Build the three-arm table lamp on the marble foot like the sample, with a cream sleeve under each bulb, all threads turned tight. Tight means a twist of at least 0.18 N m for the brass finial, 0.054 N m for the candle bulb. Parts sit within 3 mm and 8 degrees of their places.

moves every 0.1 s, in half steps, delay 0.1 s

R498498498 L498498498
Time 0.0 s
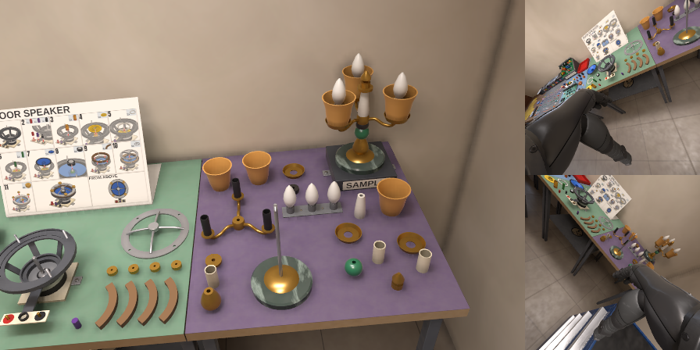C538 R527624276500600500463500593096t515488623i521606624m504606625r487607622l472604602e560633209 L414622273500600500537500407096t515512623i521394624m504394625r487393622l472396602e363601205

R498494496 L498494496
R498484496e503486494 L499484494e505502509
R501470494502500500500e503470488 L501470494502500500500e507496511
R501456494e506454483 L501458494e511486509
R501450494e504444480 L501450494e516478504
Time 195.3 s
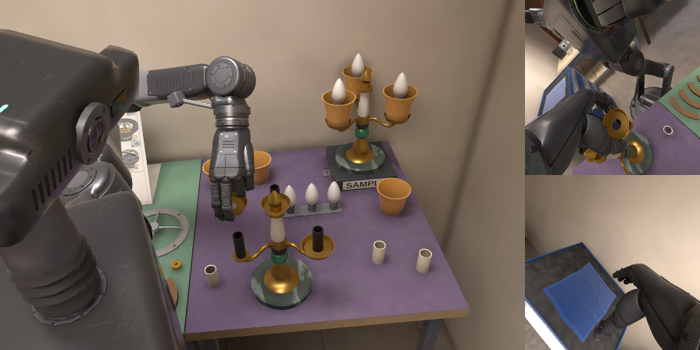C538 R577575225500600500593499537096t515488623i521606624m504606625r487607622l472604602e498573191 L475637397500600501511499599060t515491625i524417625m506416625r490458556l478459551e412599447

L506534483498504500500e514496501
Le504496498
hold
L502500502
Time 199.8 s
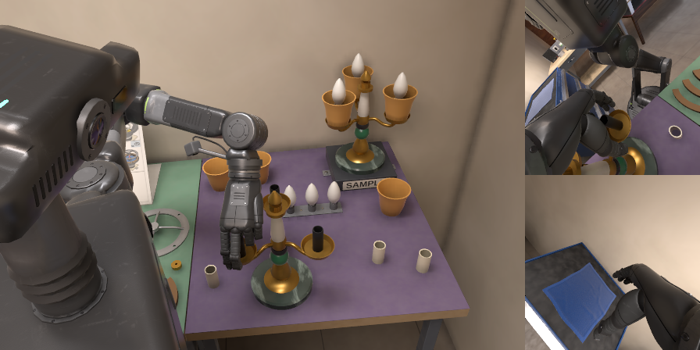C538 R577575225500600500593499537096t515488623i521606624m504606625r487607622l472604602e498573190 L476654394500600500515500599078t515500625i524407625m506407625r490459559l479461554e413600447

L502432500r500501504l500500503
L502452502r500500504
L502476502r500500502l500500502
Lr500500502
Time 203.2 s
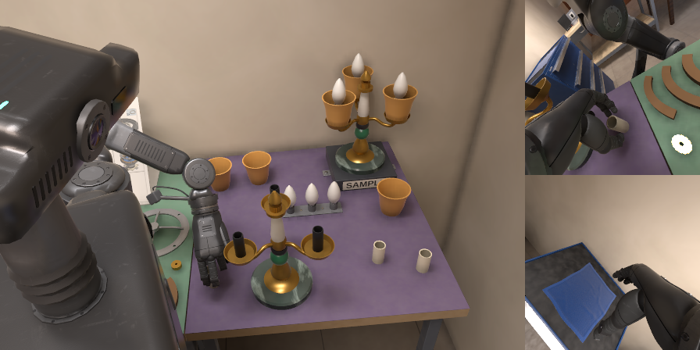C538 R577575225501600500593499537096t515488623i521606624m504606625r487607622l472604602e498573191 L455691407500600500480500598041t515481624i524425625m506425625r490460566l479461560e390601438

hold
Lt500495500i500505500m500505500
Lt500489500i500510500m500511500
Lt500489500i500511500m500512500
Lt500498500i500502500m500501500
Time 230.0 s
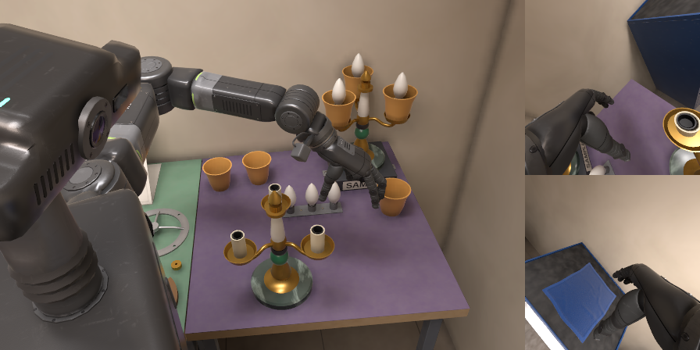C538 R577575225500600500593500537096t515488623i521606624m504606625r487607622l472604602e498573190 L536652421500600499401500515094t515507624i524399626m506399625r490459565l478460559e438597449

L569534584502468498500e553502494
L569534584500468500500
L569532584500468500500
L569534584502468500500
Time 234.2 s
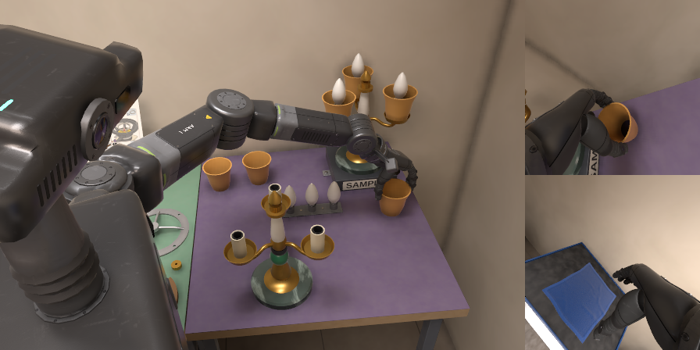C538 R577575225500600500593500537096t515488623i521606624m504606625r487607622l472604602e498573190 L569685460500600500407500463073t515496625i523408626m506409626r490459563l479461558e473612438

L498486500i500504500l501499497
L496466500500502500500r500500497
L489444491500506500500e482462514
L475430473500514500500i500502501r499500497l500500498e463454524
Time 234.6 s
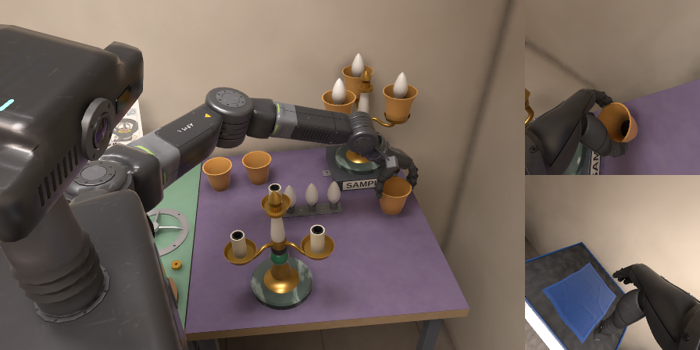C538 R577575225500600500593500537096t515488623i521606624m504606625r487607622l472604602e498573190 L568681459500600500407500464072t515496625i524409625m506410625r491459560l479460555e471608439

L459422453500522500500
L444426440500528502500r500499498l500500498
L439426433500532500500
L439430431498534500500
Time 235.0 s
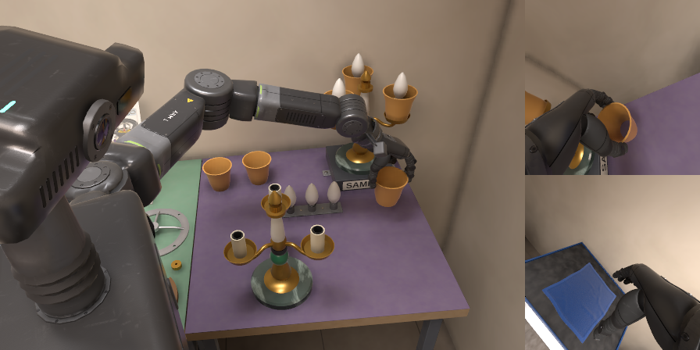C538 R577575225500600500593500537096t515488623i521606624m504606625r487607622l472604602e498573191 L560667450500600501402500479073t515496625i524408626m506410625r490459558l479460553e458600445

L439430429498536500500i500504500r499499499l500499499
L439430427498536502500
L439430427500534502500e449478509
L439430429500534502500i500502500r500499499l500499499e449476507
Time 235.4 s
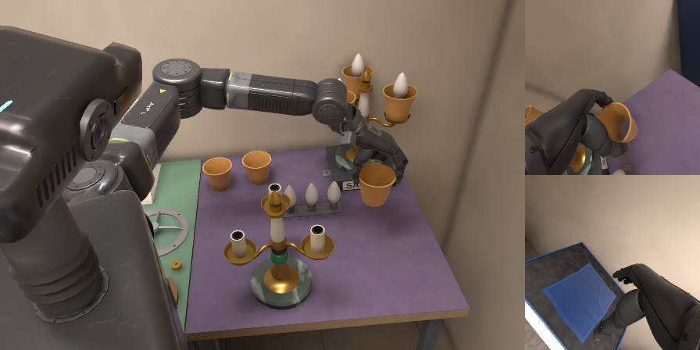C538 R577575225500600500593500537096t515488623i521606624m504606625r487607622l472604602e498573191 L548653435500600500400500502072t515497625i524409626m506410625r490458557l478459552e446596448

L439430429498536502500e453482505
L439430429498536502500e457486503
L441430429498534500500e468486501
L441432431500534500500e470488501
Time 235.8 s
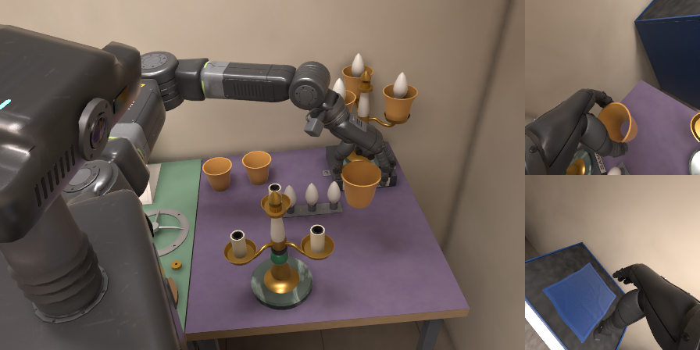C538 R577575225500600500593500537096t515488623i521606624m504606625r487607622l472604602e498573190 L536639421500600500403500526072t515496625i524408626m506410625r490457556l478458551e437593449

L439436429500536502500e476486499
L436446423498536502500
L434462421498534502500
L432482420498534502500
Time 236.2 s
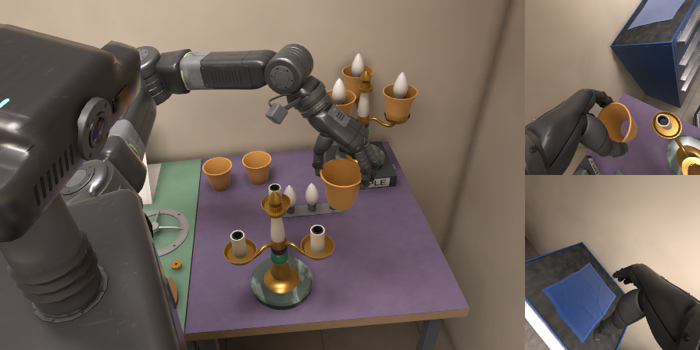C538 R577575225500600500593500537096t515488623i521606624m504606625r487607622l472604602e498573190 L524628406500600500412500548072t515496625i524408626m506410625r490457556l478458551e432591449

L445500436498526500500
L464516460498516500500
L484518482500508502500
L496512496500504502500
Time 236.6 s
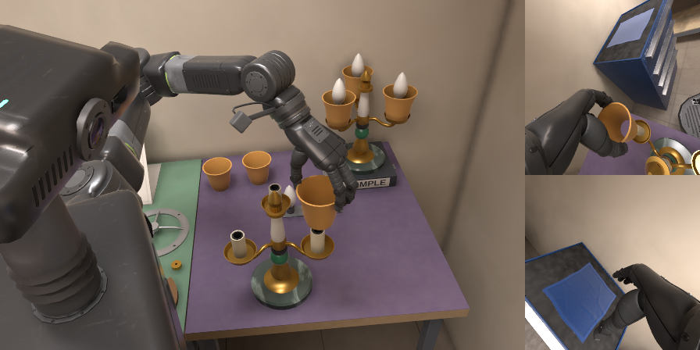C538 R577575225500600500593499537096t515488623i521606624m504606625r487607622l472604602e498573190 L514628395500600500421500561072t515496625i524408626m506410625r490457556l478458551e429592449

hold
hold
L500498502
L500500502
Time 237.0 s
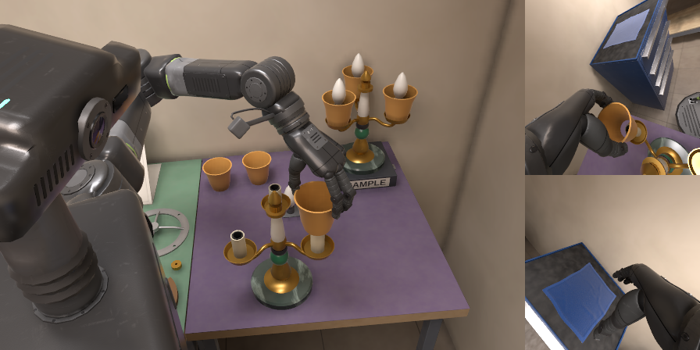C538 R577575225500600500593500537096t515488623i521606624m504606625r487607622l472604602e498573190 L514629394500600500422500562072t515496625i524408626m506410625r490457556l478458551e430592449

L500508502
L500520500
L500540500
L500554502
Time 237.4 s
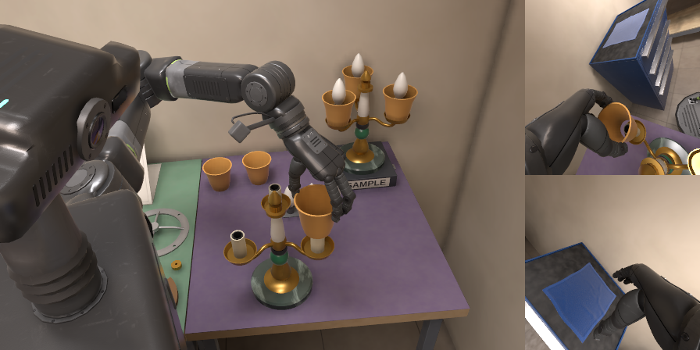C538 R577575225500600500593499537096t515488623i521606624m504606625r487607622l472604602e498573190 L514634394500600500422500562072t515496625i524408626m506410625r490457556l478458551e429593449

L500556504
L500548504
L500532502
L500518502
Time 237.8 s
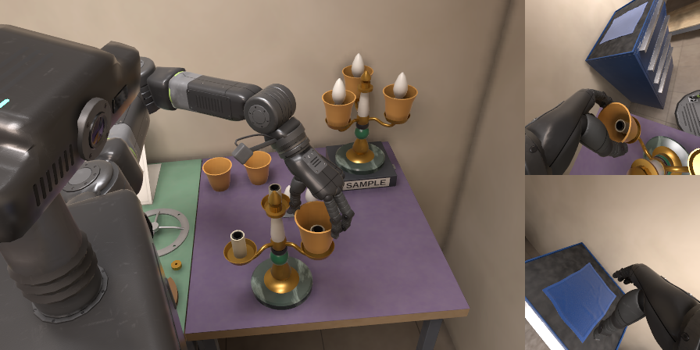C538 R577575225500600500593499537096t515488623i521606624m504606625r487607622l472604602e498573190 L514643394500600500422500562072t515496625i524408626m506410625r490457556l478458551e429596449

L500508500
hold
hold
hold
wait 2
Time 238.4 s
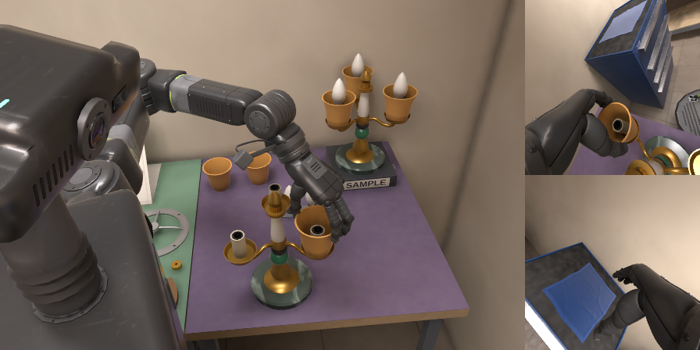C538 R577575225500600500593499537096t515488623i521606624m504606625r487607622l472604602e498573190 L514645394500600500422500562072t515496625i524408626m506410625r490457556l478458551e429597449

L502500502
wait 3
L500500502t500497500i500501500m500502500
Lt501500500i500501500m500501500
Lt500501500i500499500m500499500
L500500502t500501500i500498500m500498500
Lt500502500i500497500m500497500
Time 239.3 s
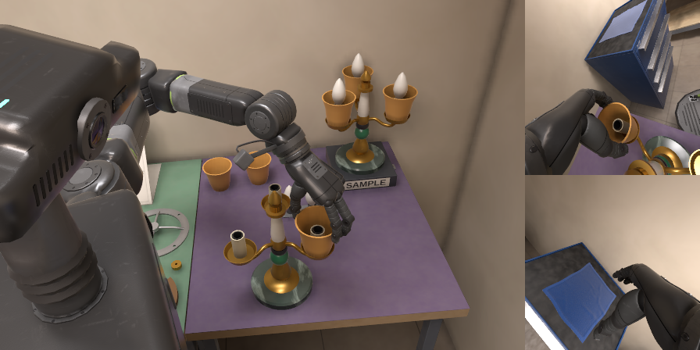C538 R577575225500600500593499537096t515488623i521606624m504606625r487607622l472604602e498573190 L514645394500600500422500562076t515498624i524407625m506408625r490457556l478458551e429597449

Lt500503500i500497500m500497500
Lt500508500i500492500m500491500r500500503l500501503
Lt500508500i500494500r500501504
Lr500502507l501502506
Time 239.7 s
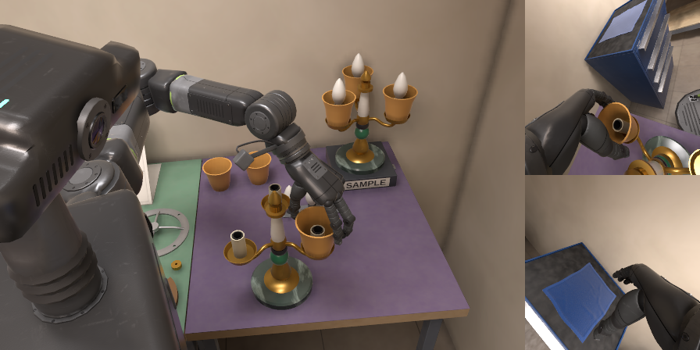C538 R577575225500600500593499537096t515488623i521606624m504606625r487607622l472604602e498573190 L514645394500600500422500562091t515506624i524399626m506400625r490458558l478459553e429597449

L500496502l500501503
L500478504r500500503l500500503e496488500
L503456510r500500502l500500502
L508442535500496500500r500500502
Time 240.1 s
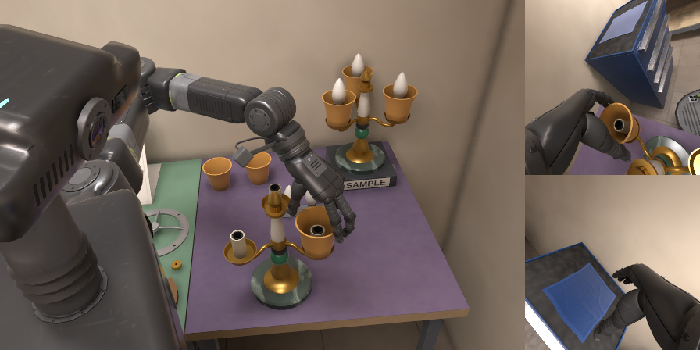C538 R577575225500600500593499537096t515488623i521606624m504606625r487607622l472604602e498573190 L514641395500600500422500562094t515508624i524399626m506399625r490459564l478460557e429595449

L513444566500490500500
L516454592500488500500r500500502l501500501
L515468606500486500500
L504488611500486500500
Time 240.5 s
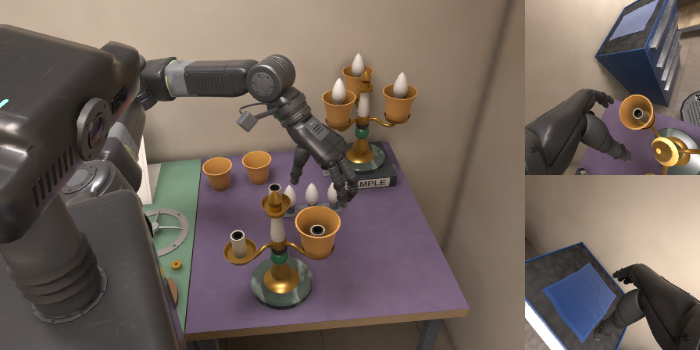C538 R577575225500600500593499537096t515488623i521606624m504606625r487607622l472604602e498573190 L517631411500600500417500556094t515508624i524399626m506399625r490459566l479460559e425594449

L492504612500484500500l500501501
L477522606500486500500
L463536601500486502500
L457544598500486500500
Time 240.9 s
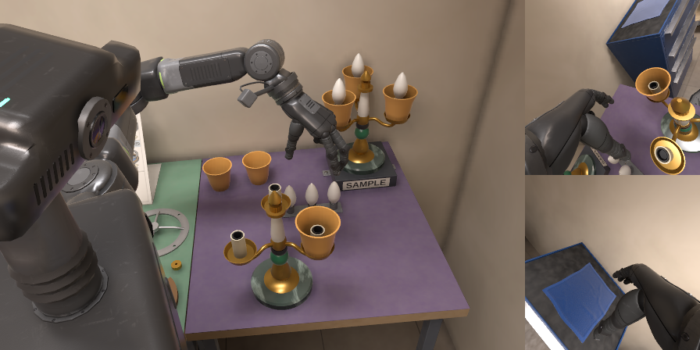C538 R577575225500600500593499537096t515488623i521606624m504606625r487607622l472604602e498573190 L513635432500600500412500548094t515508624i524399626m506399625r490459566l479461560e417597448

L456546596500486500500
L456546594502486500500
L456546594502486500500
L456546594500486500500
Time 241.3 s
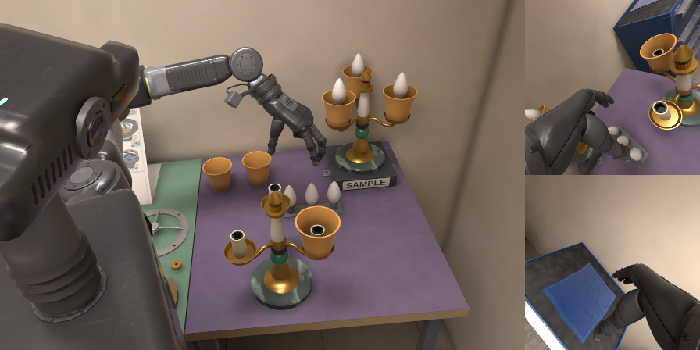C538 R577575225500600500593499537096t515488623i521606624m504606625r487607622l472604602e498573190 L504644451500600500408500539094t515508624i524399626m506399625r490459566l479461560e408600446

L458546594500486500500
L458546594500486500500
L458544594502486500500
L456546596502486502500
